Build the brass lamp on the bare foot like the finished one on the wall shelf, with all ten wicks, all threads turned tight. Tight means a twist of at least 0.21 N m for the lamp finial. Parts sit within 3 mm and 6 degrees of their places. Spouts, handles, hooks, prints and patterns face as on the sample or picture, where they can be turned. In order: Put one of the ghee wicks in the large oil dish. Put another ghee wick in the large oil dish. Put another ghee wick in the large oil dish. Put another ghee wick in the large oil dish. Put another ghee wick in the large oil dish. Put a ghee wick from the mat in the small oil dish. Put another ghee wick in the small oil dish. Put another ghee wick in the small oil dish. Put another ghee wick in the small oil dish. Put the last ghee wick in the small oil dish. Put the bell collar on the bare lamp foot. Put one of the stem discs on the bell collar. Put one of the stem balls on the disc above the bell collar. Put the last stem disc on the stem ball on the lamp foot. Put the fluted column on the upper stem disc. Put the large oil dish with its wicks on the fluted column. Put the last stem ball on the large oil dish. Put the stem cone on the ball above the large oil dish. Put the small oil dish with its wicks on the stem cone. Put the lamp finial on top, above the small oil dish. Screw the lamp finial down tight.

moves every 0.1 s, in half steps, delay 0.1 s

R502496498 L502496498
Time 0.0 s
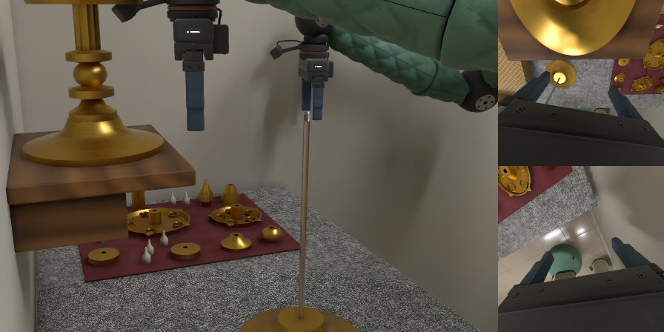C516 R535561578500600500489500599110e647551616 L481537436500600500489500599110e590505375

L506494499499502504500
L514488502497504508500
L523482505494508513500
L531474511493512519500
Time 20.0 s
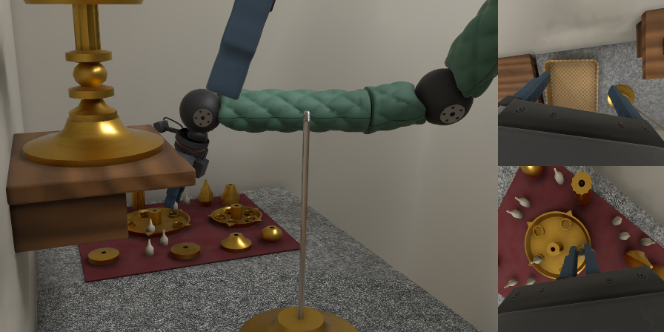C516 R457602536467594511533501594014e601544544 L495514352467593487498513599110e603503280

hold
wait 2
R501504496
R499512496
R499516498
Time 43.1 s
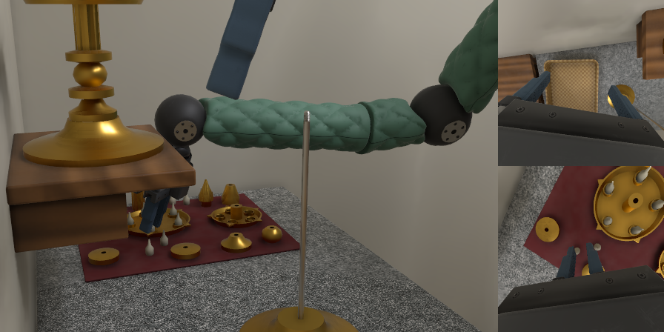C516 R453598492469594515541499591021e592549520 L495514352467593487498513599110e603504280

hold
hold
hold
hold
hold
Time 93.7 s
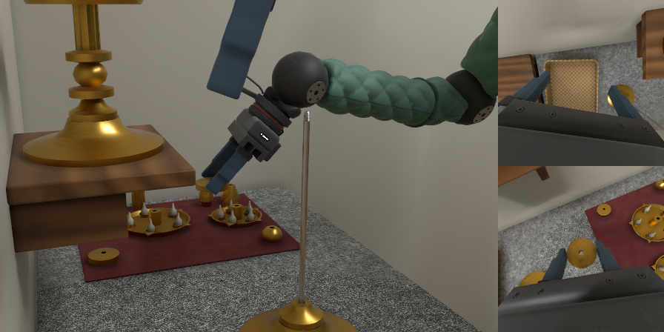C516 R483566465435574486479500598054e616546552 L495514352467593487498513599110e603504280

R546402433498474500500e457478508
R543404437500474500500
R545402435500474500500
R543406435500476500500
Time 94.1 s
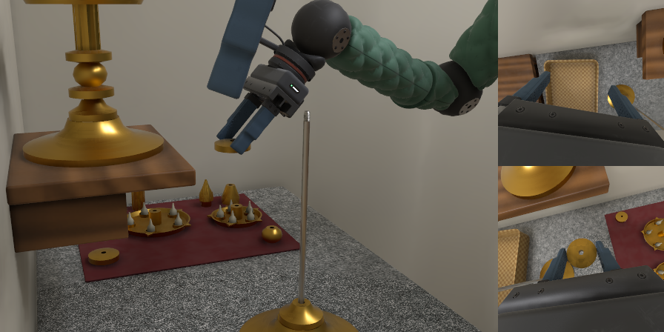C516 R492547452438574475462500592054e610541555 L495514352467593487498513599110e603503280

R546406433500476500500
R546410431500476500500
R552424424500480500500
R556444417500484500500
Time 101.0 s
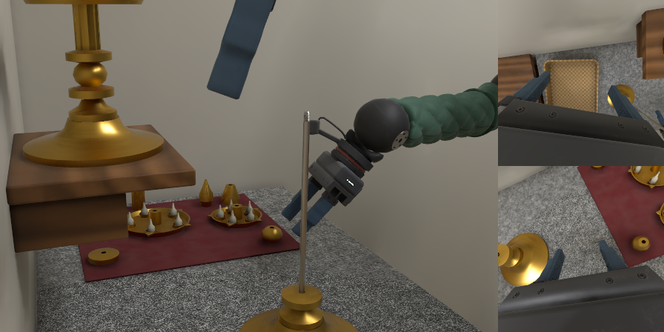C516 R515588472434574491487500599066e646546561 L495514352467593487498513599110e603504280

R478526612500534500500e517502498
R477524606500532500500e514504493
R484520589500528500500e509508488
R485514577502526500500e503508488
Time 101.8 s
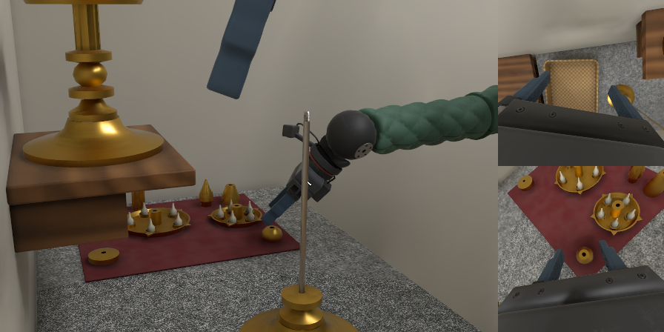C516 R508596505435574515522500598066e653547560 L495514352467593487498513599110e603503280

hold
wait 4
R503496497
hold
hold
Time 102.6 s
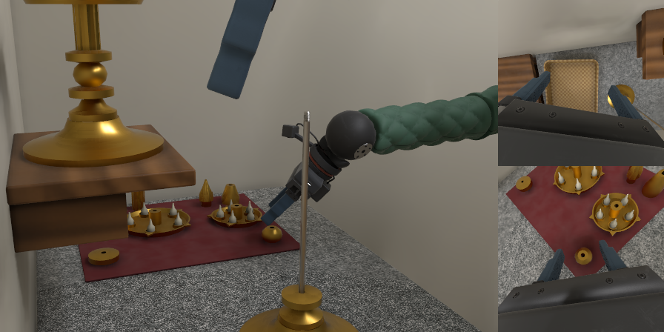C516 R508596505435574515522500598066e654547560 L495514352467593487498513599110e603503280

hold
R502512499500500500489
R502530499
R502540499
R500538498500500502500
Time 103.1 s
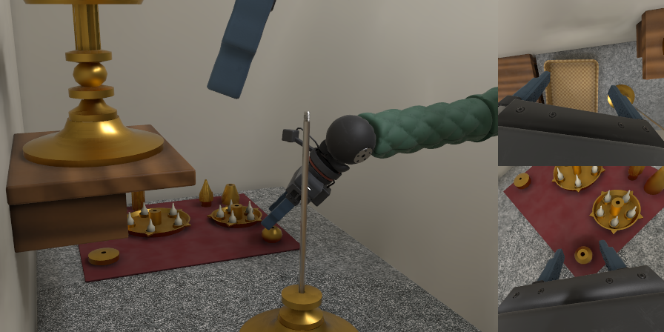C516 R508599505435575515522499598060e654548559 L495514352467593487498513599110e603503280

R502534499
R503524497
R502510499
hold
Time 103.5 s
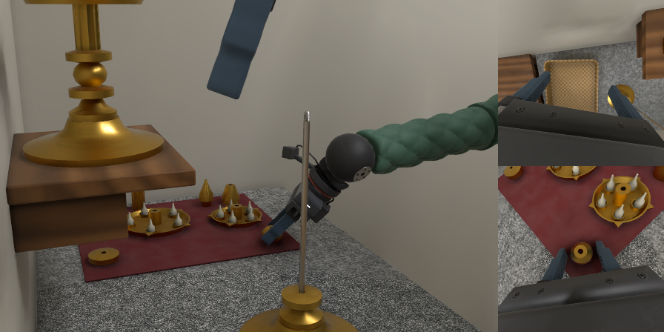C516 R508606505435574515522500598055e655550556 L495514352467593487498513599110e603503280

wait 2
R502496499500500500460
R502496499500500500460
R502498499500500500460
R502498500500500500460
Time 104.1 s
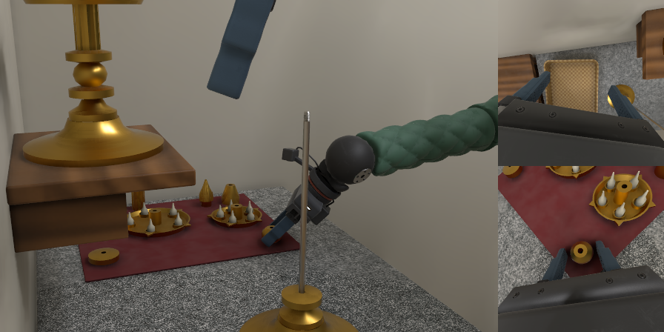C516 R508607505435574515522500598052e655550556 L495514352467593487498513599110e603503280

R502498499500500500490
R502498499500500500490
R501486496500498500490
R502466492e483494512
R502440478500494500500
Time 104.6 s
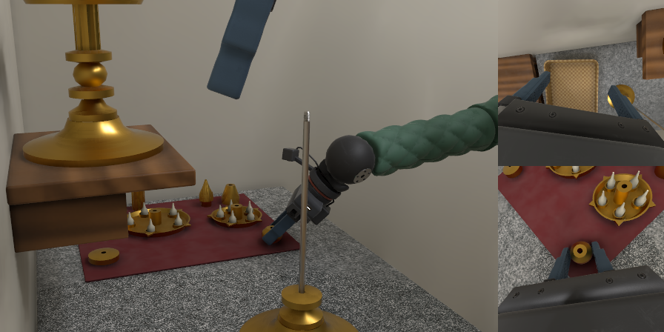C516 R508606504435574514521500598041e655549556 L495514352467593487498513599110e603504280

R505422456500486500500
R506412437500480500500
R507410425500476500500
R506414419500474500500e451488514
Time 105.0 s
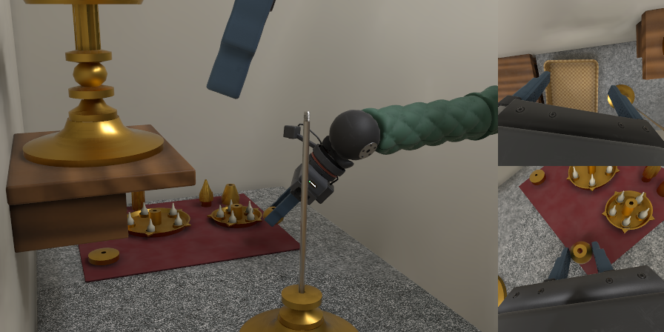C516 R509592497434574509513500599041e651547561 L495514352467593487498513599110e603504280

R507412415500474502500e446486511
R507410417500474502500
R509412418500474500500
R508414418500472500500
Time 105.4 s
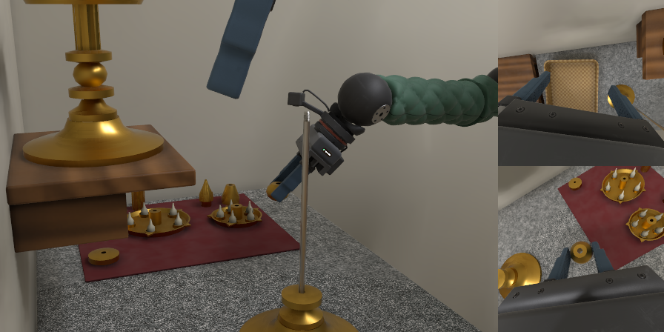C516 R510575480433574497495500600041e643544563 L495514352467593487498513599110e603503280

R507412417500472500500
R507410415498474500500
R509412416498474500500
R509412416500474500500
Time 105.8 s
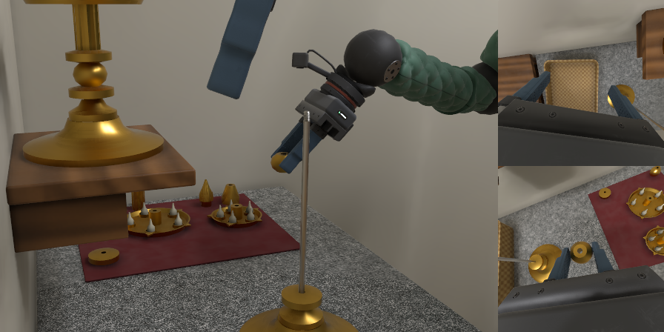C516 R511558463435574484476500597041e631542563 L495514352467593487498513599110e603503280

R509412416500472500500
R510414418500474502500
R510412418500474502500
R511416416500476500500
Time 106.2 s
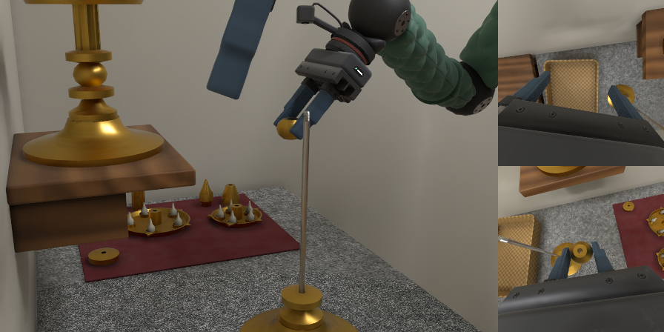C516 R512541446439574472458500591041e616542557 L495514352467593487498513599110e603503280

R509426414500478500500e411496442
R509444414498482500500
R508462421498488500500
R508480436500494500500
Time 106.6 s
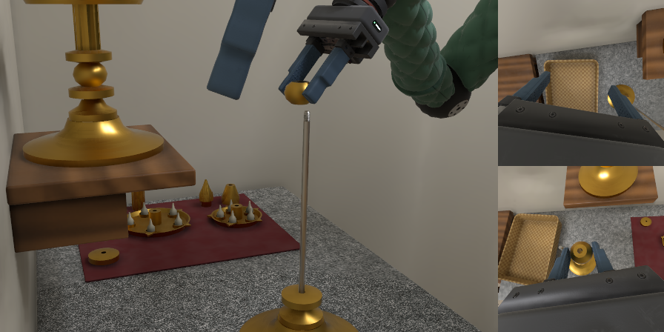C516 R514526428444574463445500583041e600542547 L495515352467593487498513599110e603503280

R507492454
R506496475500498502500
hold
hold
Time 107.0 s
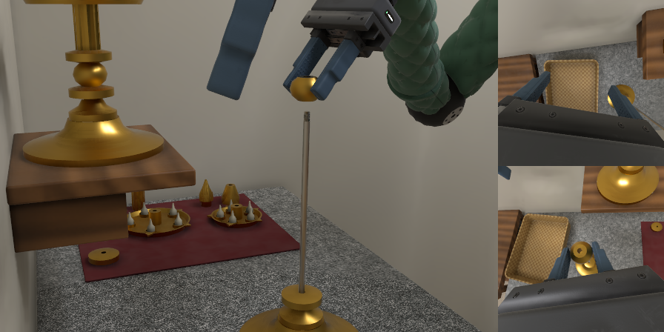C516 R515524418445574462442500582041e595544538 L495514352467593487498513599110e603503280

R501498502
hold
hold
hold
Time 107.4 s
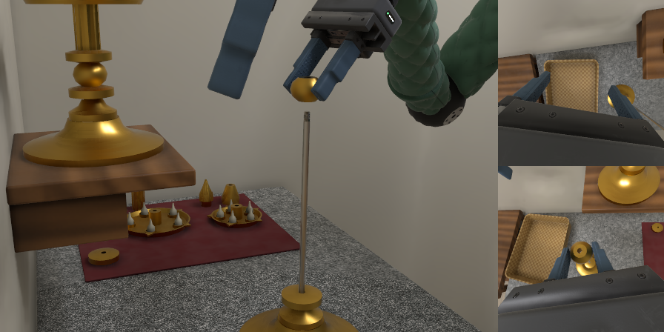C516 R515524418445574461442500581041e595544538 L495514352467593487498513599110e603503280

hold
hold
R503496503
hold
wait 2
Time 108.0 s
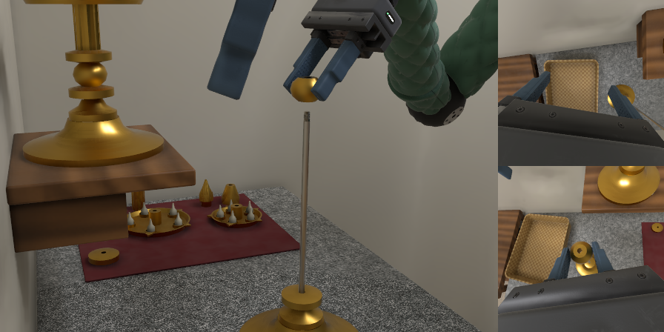C516 R515524418445574461442500581041e595544538 L495514352467593487498513599110e603503280

R502498500
R502504500
R503508503
R503508503498500500500
R504506501
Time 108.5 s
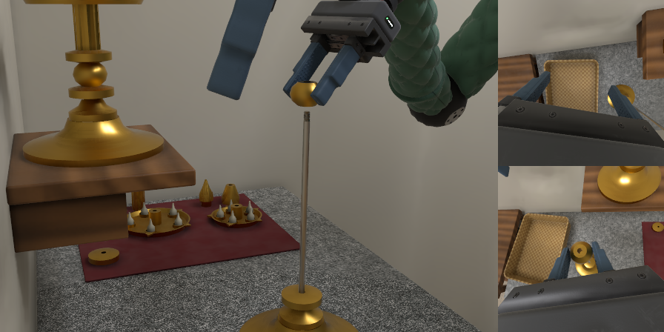C516 R515526418445574461442500581041e596544539 L495514352467593487498513599110e603503280

R504508501
R502508500
R502506500
R502504500
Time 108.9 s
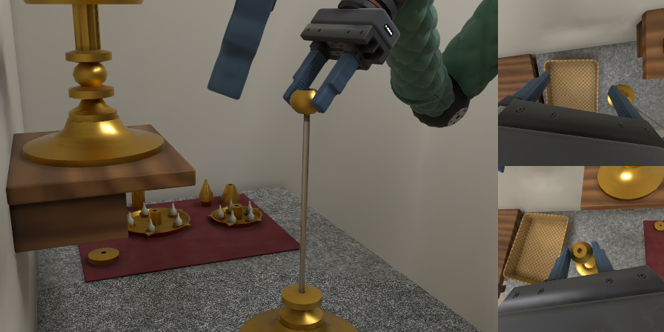C516 R515528418446574461442501581041e598544539 L495514352467593487498513599110e603503280

hold
hold
hold
R504518501
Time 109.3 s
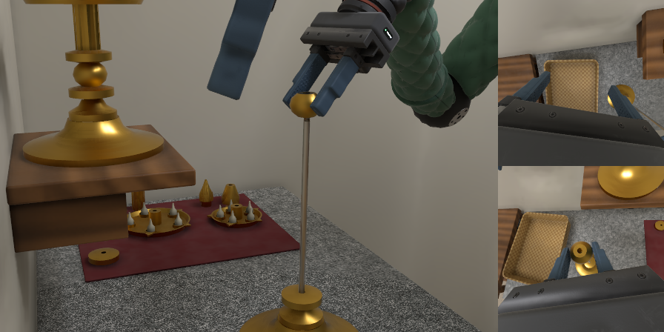C516 R515529418446574461442501581041e598545539 L495514352467593487498513599110e603503280

R504544501
R502574500
R502590500
R502604500
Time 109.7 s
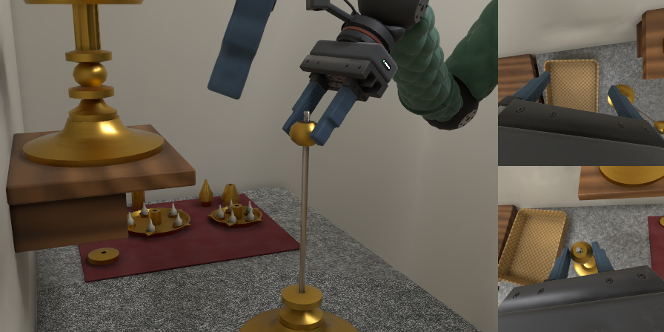C516 R515540418446574461442501581041e603546541 L495514352467593487498513599110e603503280

R502612500
R502610500
R504610501
R504608501
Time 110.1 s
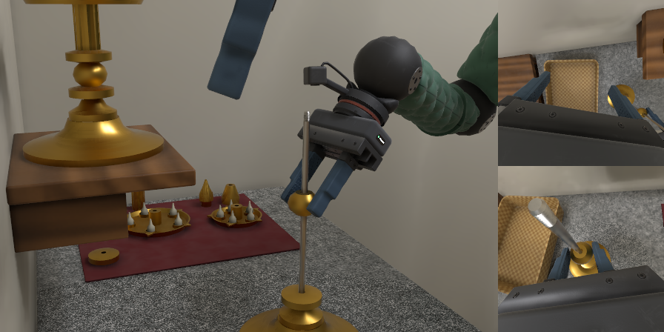C516 R515564418446574461442501581041e613549542 L495514352467593487498513599110e603503280

R504598501
R504578501
R504558501e504506493
R501540502
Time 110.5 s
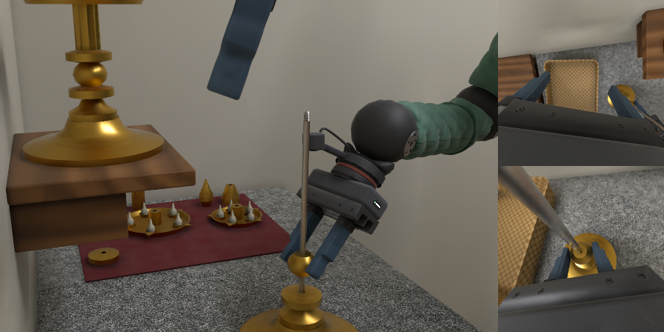C516 R515583418446574461442501581041e620552541 L495514352467593487498513599110e603503280

R501524502
R502510500
hold
hold
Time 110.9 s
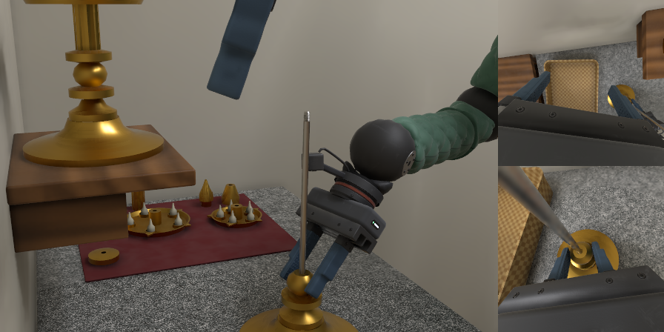C516 R515588418446574461442501581041e621553541 L495514352467593487498513599110e603504280

R502496500500500500512
hold
hold
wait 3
R504496501
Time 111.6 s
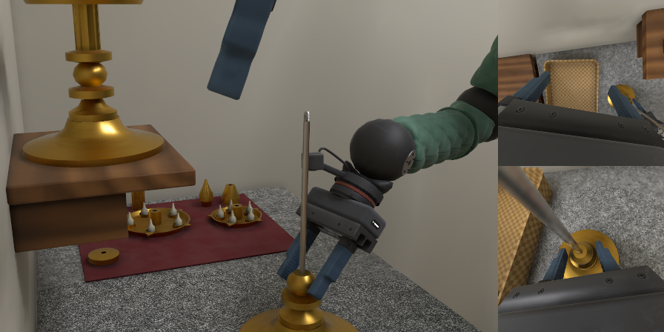C516 R515588418446574461442501581053e621553541 L495514352467593487498513599110e603504280

R513484507
R524466519
R537446532
R540436545500502500500
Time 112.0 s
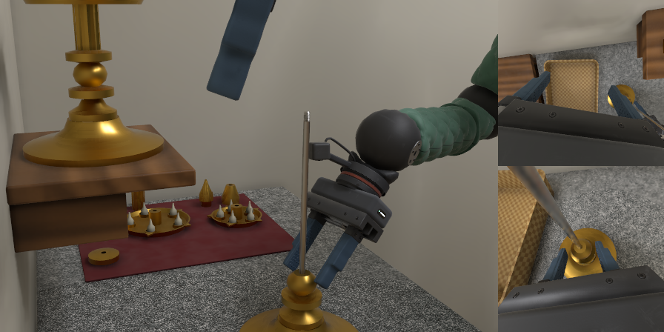C516 R518584421446574461442501581053e622552543 L495515352467593487498513599110e603504280

R513450563500510500500
R474472578500516500500
R443500580500518500500
R423516575500518500500
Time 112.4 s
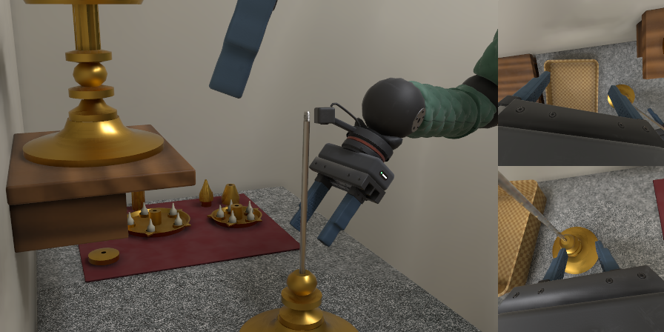C516 R518575434443574465448501586053e626548553 L495514352467593487498513599110e603504280

R420524571500520500500
R417524574502520500500
R418524570502520500500e471496493
R417522566502520500500e467498485
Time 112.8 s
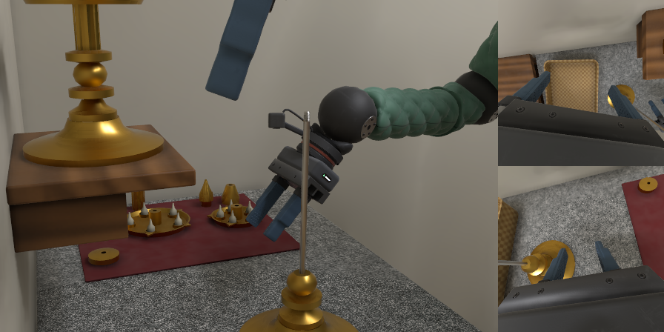C516 R500581449439574473460501592053e623546555 L495515352467593487498513599110e603504280

R414520561500520500500e463502476
R410518556500520502500e457506466
R407518549500520502500e450506461
R402518545502520500500
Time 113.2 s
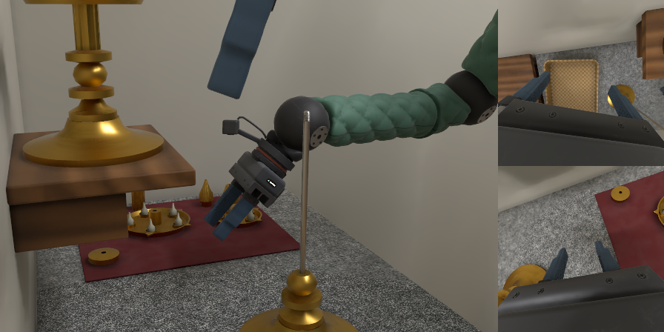C516 R482586462435574482474501597053e617546552 L495514352467593487498513599110e603504280

R405518540502520500500
R403516539500520500500
R404514538500520500500
R401512541500520500500
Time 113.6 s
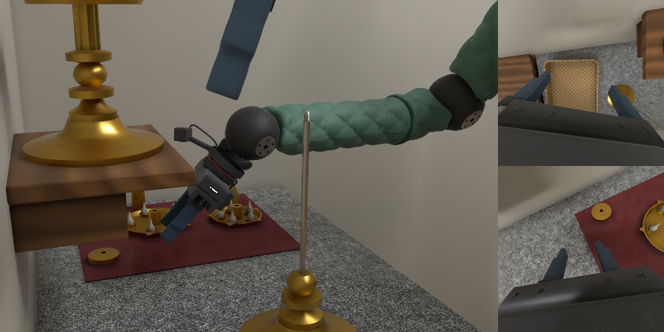C516 R461590471434575491488501599053e607547543 L495515352467593487498513599110e603504280

R406516538502520500500
R410514537502518500500
R422512532500516500500
R438508526500514502500
